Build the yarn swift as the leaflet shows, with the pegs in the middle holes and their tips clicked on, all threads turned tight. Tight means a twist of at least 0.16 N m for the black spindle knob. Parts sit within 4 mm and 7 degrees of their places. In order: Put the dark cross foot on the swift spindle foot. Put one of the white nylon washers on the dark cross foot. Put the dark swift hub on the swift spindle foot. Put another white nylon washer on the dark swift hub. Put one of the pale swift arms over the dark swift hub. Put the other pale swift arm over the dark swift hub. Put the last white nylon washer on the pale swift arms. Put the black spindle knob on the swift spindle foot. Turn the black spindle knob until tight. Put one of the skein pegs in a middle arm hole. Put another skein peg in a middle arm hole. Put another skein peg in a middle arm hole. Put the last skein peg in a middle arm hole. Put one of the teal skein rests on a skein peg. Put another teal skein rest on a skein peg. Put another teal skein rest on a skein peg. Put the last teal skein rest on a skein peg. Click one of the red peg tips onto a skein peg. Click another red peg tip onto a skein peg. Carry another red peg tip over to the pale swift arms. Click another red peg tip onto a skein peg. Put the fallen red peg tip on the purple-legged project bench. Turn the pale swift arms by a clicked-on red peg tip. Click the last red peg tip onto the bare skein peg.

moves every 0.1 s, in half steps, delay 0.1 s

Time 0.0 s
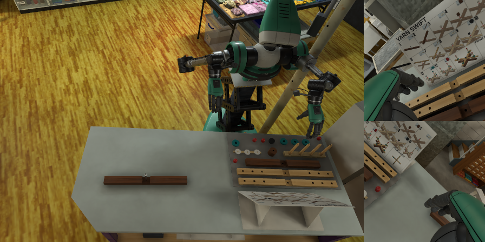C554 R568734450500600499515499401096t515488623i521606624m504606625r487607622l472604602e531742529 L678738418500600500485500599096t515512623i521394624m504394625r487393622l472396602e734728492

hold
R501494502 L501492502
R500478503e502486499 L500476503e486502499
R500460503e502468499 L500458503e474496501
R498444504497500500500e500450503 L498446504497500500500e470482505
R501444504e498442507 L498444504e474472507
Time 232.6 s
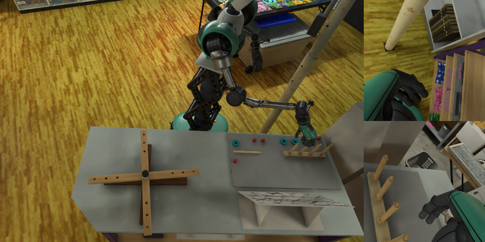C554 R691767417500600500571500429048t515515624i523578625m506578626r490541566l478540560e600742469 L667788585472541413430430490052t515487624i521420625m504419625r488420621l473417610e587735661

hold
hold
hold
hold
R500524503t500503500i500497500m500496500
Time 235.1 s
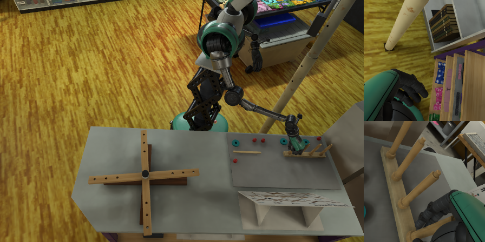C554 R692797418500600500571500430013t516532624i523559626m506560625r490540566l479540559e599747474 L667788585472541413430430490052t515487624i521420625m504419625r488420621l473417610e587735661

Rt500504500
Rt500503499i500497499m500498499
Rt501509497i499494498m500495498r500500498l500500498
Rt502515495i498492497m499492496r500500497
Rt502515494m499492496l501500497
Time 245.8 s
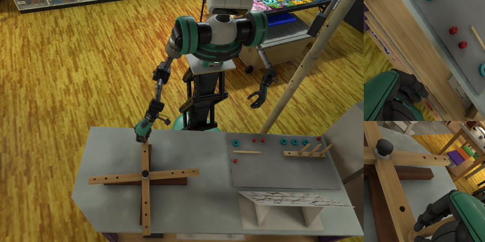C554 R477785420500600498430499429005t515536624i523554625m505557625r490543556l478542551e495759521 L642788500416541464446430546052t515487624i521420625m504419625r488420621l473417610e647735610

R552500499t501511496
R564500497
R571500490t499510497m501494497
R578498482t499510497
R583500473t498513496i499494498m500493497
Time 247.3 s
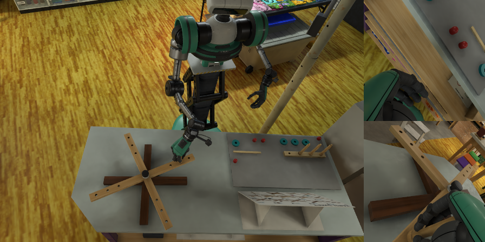C554 R527785388500600499429499429004t517536624i523554625m505555624r490543556l478542551e516752485 L642788500416541464446430546052t515487624i521420625m504419625r488420621l473417610e647735610

R513500433t497518493e523460445
R506500444e512462453
R503500455e500464460
R498500467
R497498479
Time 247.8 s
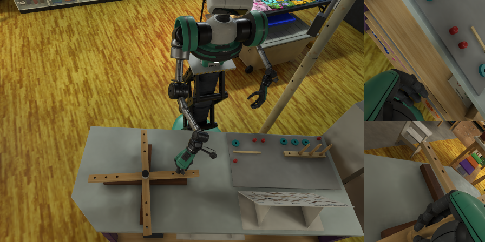C554 R530785373500600499430499429004t516536624i523554625m505555625r490543556l478542551e520742473 L642788500416541464446430546052t515487624i521420625m504419625r488420621l473417610e647735610

hold
Rt496516494i499494498m501492496
Rt495513496i499496499m501494498
Rm500494497
hold
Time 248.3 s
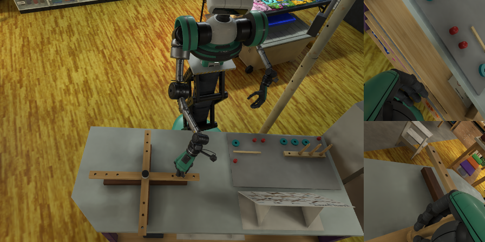C554 R530785372500600498430499429005t515535624i524555625m507556625r490543556l478542551e520741472 L642788500416541464446430546052t515487624i521420625m504419625r488420621l473417610e647735610

Rt497511496m500495497
R499500498t499506498i499498499m500497499
R499498498t501500500i501500500m501500500
Rt501499500i500501500m500501500
Rt500499500i500502500m500502500
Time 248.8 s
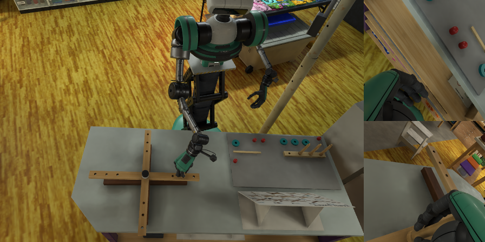C554 R530785372500600498430499429008t515534624i524555626m507557625r490543556l478542551e520741472 L642788500416541464446430546052t515487624i521420625m504419625r488420621l473417610e647735610

R500498500t500498500i500503500m500502500
R500496500t500498500i500503500m500503500
R500476500t500492500i500510500m500509500r500498504l501498502
R500446500t500489500i500514500m500512500l501497503
R500412500t500492500r500498507l500499504
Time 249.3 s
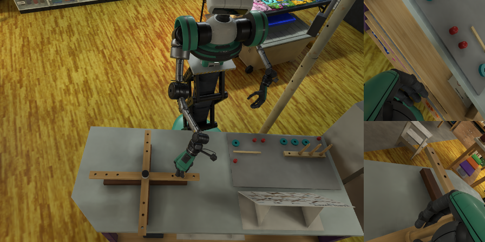C554 R529780372500600498430499429024t515526624i524565625m506566625r490541558l479540553e520741472 L642788500416541464446430546052t515487624i521420625m504419625r488420621l473417610e647735610

R500384500i500506500l500499503
R514382509501498502500m500502500
R532404525501494502500r500500502l501500502
R546444537503492500500r500500502l501500502
R544478535503492500500r500500502
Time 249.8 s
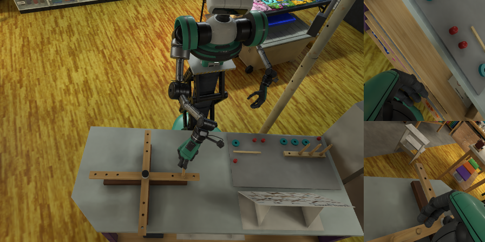C554 R535755376500600498432499427034t515522624i524571625m507571625r490541564l479539557e521738469 L642788500416541464446430546052t515487624i521420625m504419625r488420621l473417610e647735610

R532498525r500500502l500500502
R516504512l500500502
hold
hold
hold
B500502503
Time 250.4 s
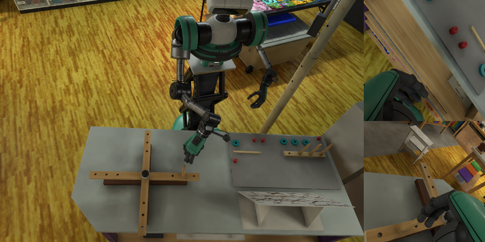C554 R539755379500600499433499425034t515522624i524571625m507571625r490541566l478539559e522740471 L642788500416541464446430546052t515487624i521420625m504419625r488420621l473417610e647735610

B502506511
B504513524
B506521537
B507529549
B508535559
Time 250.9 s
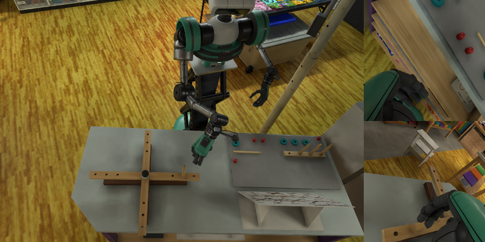C554 R552755377500600499438500421034t515522624i524571625m507571625r490541566l478539559e531740468 L648788504419541459443430543052t515487624i521420625m504419625r488420621l473417610e648735614

B509539568
B509543575
B510545579
B510547582
B510546582
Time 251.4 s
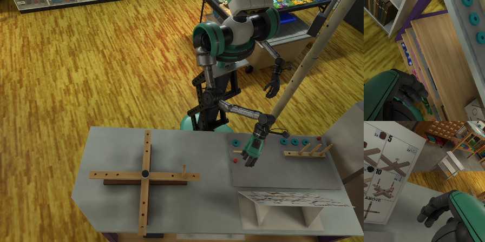C554 R615755379500600499459499409034t515522624i524571625m507571625r490541566l478539559e571739462 L677788525431541441435430528052t515487624i521420625m504419625r488420621l473417610e649735632

B509546580
B509543575
B509539568
B508534560
B507528550
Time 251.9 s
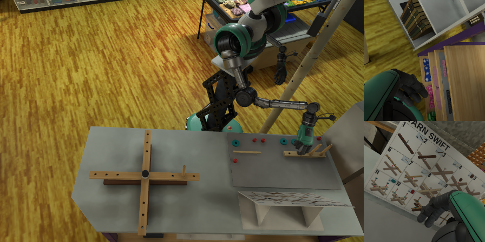C554 R686755402500600499487499401034t515522624i524571625m507571625r490541566l478539559e623739469 L703788560451541423430429508052t515487624i521420625m504419625r488420621l473417610e644735655

B506522538
B504514525
B502507512
hold
hold
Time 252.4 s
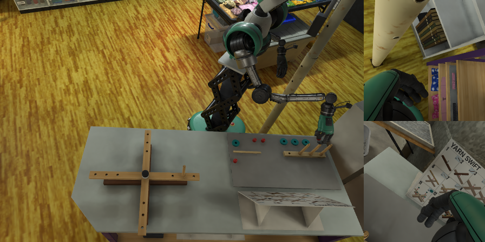C554 R708755415500600499497499400034t515522624i524571625m507571625r490541566l478539559e636739473 L709788573459541419429429501052t515487624i521420625m504419625r488420621l473417610e642735660

hold
hold
hold
hold
hold
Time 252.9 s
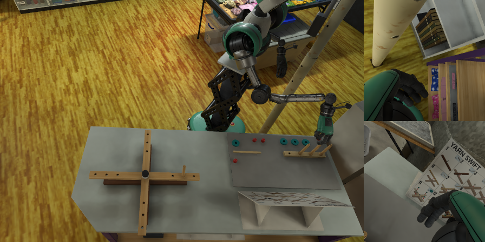C554 R707755414500600499497499400034t515522624i524571625m507571625r490541566l478539559e636740473 L709788573459541419429430501052t515487624i521420625m504419625r488420621l473417610e642735660

hold
R500522506t500501500i500499500m500499500
R502546511500498500500
R505568517500496500500
R505574517500496500500e478520509
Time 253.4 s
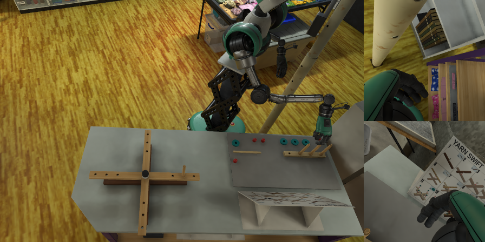C554 R708761415500600499498499400033t515523624i524570625m506571625r490541566l478539559e634743475 L709788572459541419429430501052t515487624i521420625m504419625r488420621l473417610e642735660

R503564516501496502500e477512499
R501542510e483508496
R501520504502498499500e492506499
hold
hold
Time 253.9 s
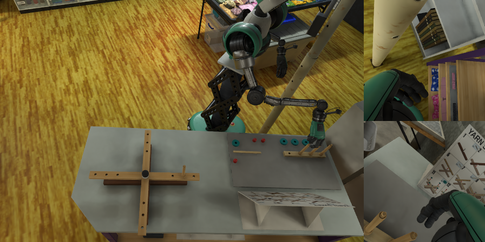C554 R708773418500600500501500400032t515523624i524570625m506570625r490541566l478539559e631745475 L709788572459541419429430501052t515487624i521420625m504419625r488420621l473417610e642735660

hold
R500530500
R500564500
R500596500
R500602500
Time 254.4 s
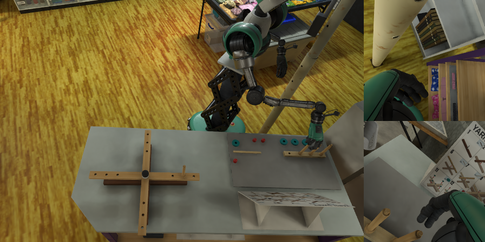C554 R708781418500600500501500400032t515523624i524570625m506570625r490541566l478539559e630746477 L709788573459541419429430501052t515487624i521420625m504419625r488420621l473417610e642735660

R501588502
R501560502
R500528500
hold
hold
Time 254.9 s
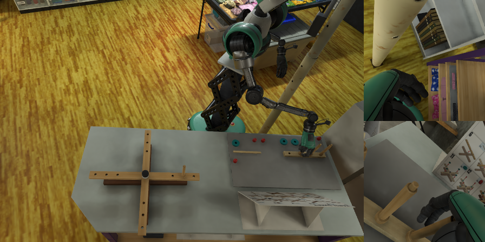C554 R709798418500600500501500400032t515523624i524570625m506570625r490541566l478539559e630748479 L709788573459541419429430501052t515487624i521420625m504419625r488420621l473417610e642735660

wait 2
R500498500t500503500i500497500m500497500
Rt500505500i500495500m500495500
Ri500495500m500495500
Rt500505500i500494500m500495500
Rt500504500i500495500m500495500
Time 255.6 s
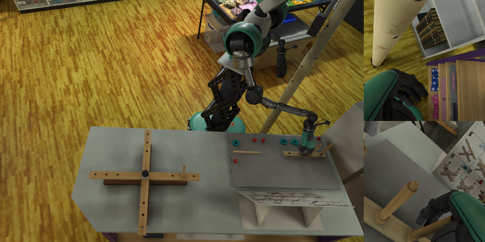C554 R709798418500600500501500400023t515528624i524565625m506566625r490541566l478539559e630748479 L709788573459541419429430501052t515487624i521420625m504419625r488420621l473417610e642735660

Rt500504500i500494500m500495500
Rt500504500i500494500m500495500
Rt500504500m500495500
Rt500504500m500496500
Rt500501500m500499500
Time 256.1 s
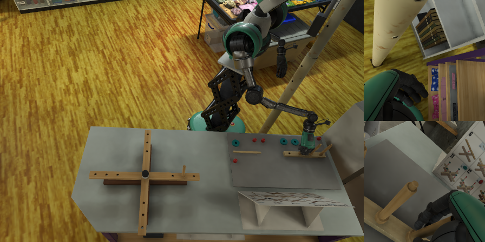C554 R709797418500600500501500400009t515534625i524557626m507558626r490541566l478539559e630748479 L709788573459541419429430501052t515487624i521420625m504419625r488420621l473417610e642735660

Rt500507497i499495498m500497498r500500499
Rt501514495i498492497m499494496r500500497l501500497
Rt501517494i498491497m499492496
Rt501512496i499494498m499495498r500500497
Rm500495498r500500497l501501498
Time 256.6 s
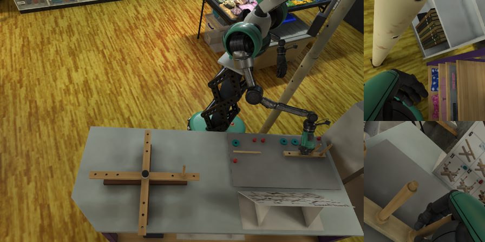C554 R709797418500600500501500400005t515536624i524556625m506557624r490540563l479539556e630748479 L709788573459541419429430501052t515487624i521420625m504419625r488420621l473417610e642735660

Rl501501498
R500496500i498494498r500500497l500500498
R500488500l500500498
R499462498r500501497l500500498
R495438497
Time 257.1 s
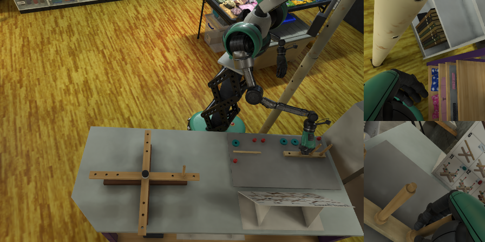C554 R708794418500600500501500400005t515536623i524556625m506557625r490540559l479540553e629748479 L709788573459541419429430501052t515487624i521420625m504419625r488420621l473417610e642735660

R464430489500502500500r500501498l500501498
R430438481500504500500
R398454472t502513496i498493497m500493497r500501498e419516481
R384468468501504502500t502515495i498492497l500501499e409514481
R377478469501506502500t502517494i498491496m500492496
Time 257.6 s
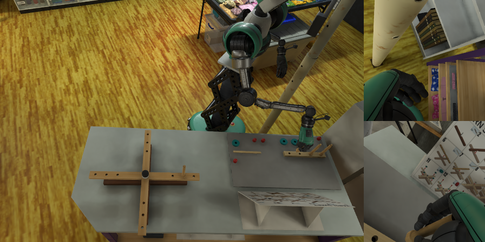C554 R694781414501600500499500400005t515536624i523555625m506557625r490542557l478541551e620750476 L709788573459541419429430501052t515487624i521420625m504419625r488420621l473417610e642735660

R378480477r499501499
R378478482500504500500
R377476488501506502500
R377476494501506502500
R377476496501506502500
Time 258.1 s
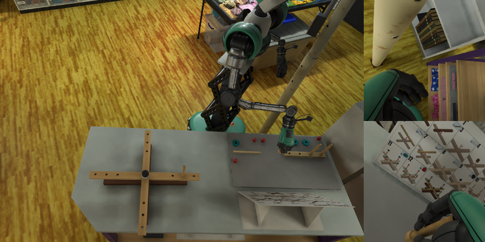C554 R659775408501600500494500400005t515536624i524555625m507557625r490543556l478542551e590752476 L709788573459541419429430501052t515487624i521420625m504419625r488420621l473417610e642735660

R381478498
R389480501500504500500
R415484503498504501500
R443488502e461492516
R473494500501502502500
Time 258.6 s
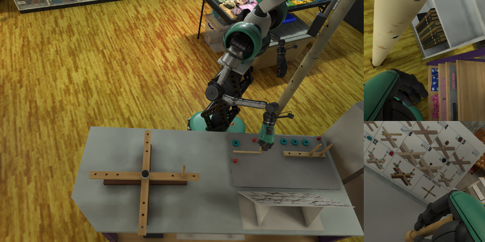C554 R635770408501600499491499400005t515536624i524555625m507557625r490543556l478542551e573751482 L708788573459541419429430501052t515487624i521420625m504419625r488420621l473417610e642735660

Rt502511496i499495498m499494497
hold
hold
Ri498494498m500494498
B499497494
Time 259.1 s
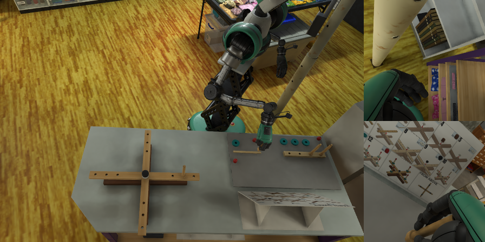C554 R634770408500600500490500400005t515536623i524555625m506557625r490543556l478542551e572751482 L709788573459541419429430501052t515487624i521420625m504419625r488420621l473417610e642735660

B497490483
B494482470
B492475458
B489470447
B487464438
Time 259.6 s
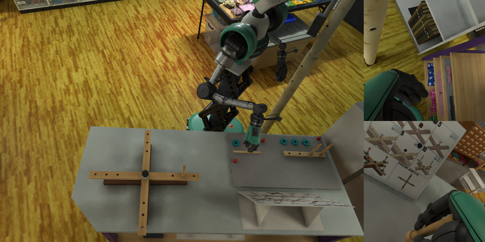C554 R613770403500600500481500402005t515536623i523556625m506557625r490543556l478542551e561751483 L703788560451541423429429507052t515487624i521420625m504419625r488420621l473417610e644735655

B485460431
B484457425
B483456421
B482455420
B483455422
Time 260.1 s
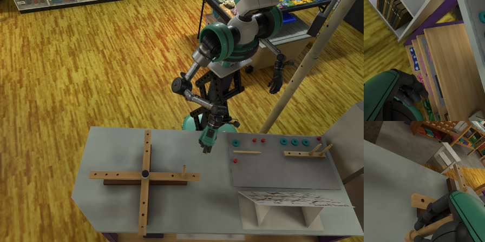C554 R553770400500600500456500410005t515536623i523556625m506557625r490543556l478542551e525751490 L681788529433541438434430525052t515487624i521420625m504419625r488420621l473417610e648735637

B484456425
B485460429
B486464436
B489469446
B492475457
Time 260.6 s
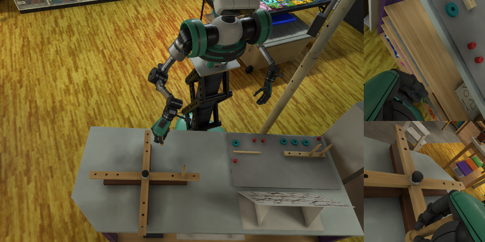C554 R492770414500600500434500425005t515536623i523556625m506557625r490543556l478542551e486751511 L649788505419541458442430542052t515487624i521420625m504419625r488420621l473417610e646735615

Rt501511497 B494482468
B496489480
hold
hold
hold
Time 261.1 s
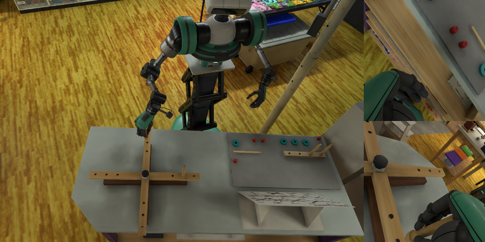C554 R479770420500600500429500429005t515536624i523556625m506557625r490543556l478542551e479751517 L641788500417541463445430545052t515487624i521420625m504419625r488420621l473417610e645735611

hold
hold
hold
hold
hold
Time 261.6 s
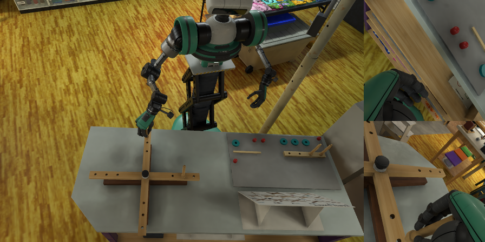C554 R479770420500600500429500429005t515536624i523556625m506557625r490543556l478542551e479751517 L642788500417541463445430545052t515487624i521420625m504419625r488420621l473417610e645735611

hold
R503518500
R503534500
R501540502
R500530500
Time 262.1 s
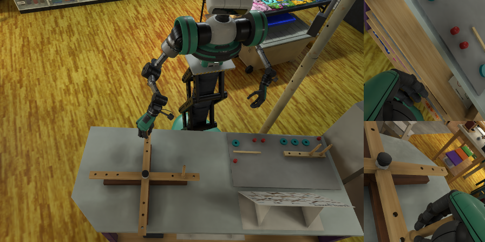C554 R480775420500600500429500429005t515536624i523556625m506557625r490543556l478542551e480752518 L642788500417541463445430545052t515487624i521420625m504419625r488420621l473417610e645735611

R500516500
hold
hold
R500500500
R500502500497498500500
R500504500
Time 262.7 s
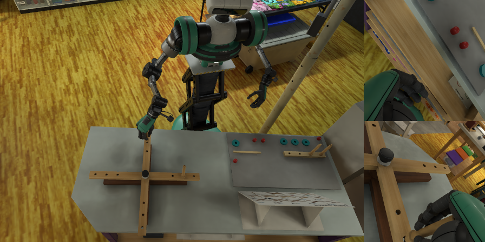C554 R480778420500600499430499429005t515536624i523556625m506557625r490543556l478542551e480752519 L642788500417541463445430545052t515487624i521420625m504419625r488420621l473417610e645735611

R500508500
R500510500
R501512502498500501500
R500510503496500501500
R501510504494500500500t500511496i499494498m500494497
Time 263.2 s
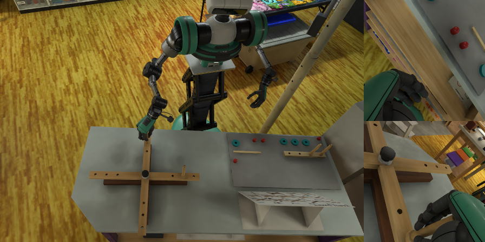C554 R480780420500600497430498429005t515536624i523556625m506557625r490543556l478542551e481753521 L642788500417541463445430545052t515487624i521420625m504419625r488420621l473417610e645735611

R501510504493500498500
R501512504492500499500
R498512504493500501500
R498512504493502501500
R500512503494500500500
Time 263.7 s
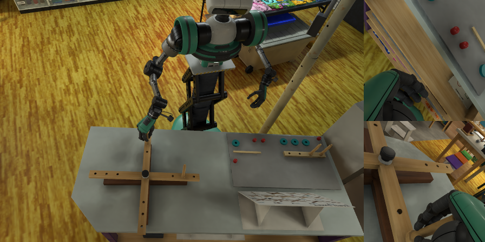C554 R480783421500600492430494429005t515536624i524555625m507557625r490543556l478542551e482753525 L642788500417541463445430545052t515487624i521420625m504419625r488420621l473417610e645735611

R501512502496500498500
R500512500497500500500
R500514500t501512496m499493497
R500514500t501514495i498493497m499492496
R502516499t502516494i498492497m499491496
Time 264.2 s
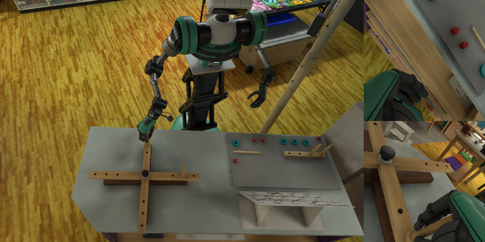C554 R480785421500599488430492429005t514536624i524555625m506557625r490543556l478542551e483754528 L642788501417541463445430545052t515487624i521420625m504419625r488420621l473417610e645735611

R500518500
R500518500t502516494
R500518500
R502520499
R500520497
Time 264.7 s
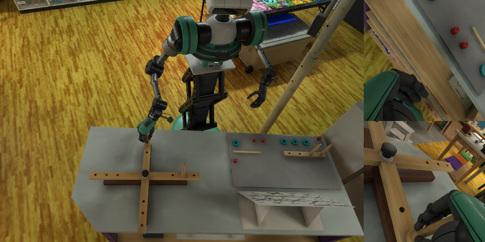C554 R480788421500599488430492429004t515537623i524555625m506557625r490543556l478542551e484754528 L642788501417541463445430545052t515487624i521420625m504419625r488420621l473417610e645735611

R500520497
R502520499
R502524499
R499500498
hold
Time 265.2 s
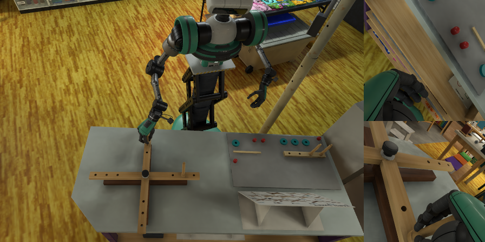C554 R480788421500599488430491429004t515536623i524554625m505557625r490543556l478542551e484754528 L642788501417541463445430546052t515487624i521420625m504419625r488420621l473417610e645735611

hold
hold
hold
hold
R503484503503500500500
